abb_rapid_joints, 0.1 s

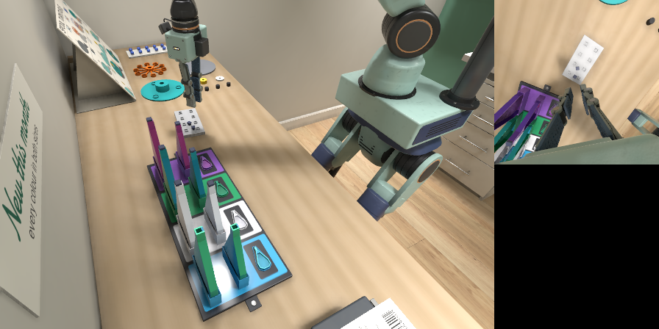R joints 38 36 15 94 -11 52 32, 496 -240 128, -1 0 -100, -77 -63 0, 21. Torso joints 351. Base. Camera 699 458 543, -35 -64 -68, -89 45 3
MoveAbsJ [38.2,35.5,15.1,94.5,-11.3,51.8,32.1], vmax, fine, tool0;
g_MoveTo 20.6;
Set_torso [350.9];
Set_base [0.0,0.0,0.0];

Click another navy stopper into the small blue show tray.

MoveAbsJ [39.3,41.8,14.0,89.5,-12.2,50.3,36.2], vmax, fine, tool0;
Set_base [-0.2,0.0,0.0];
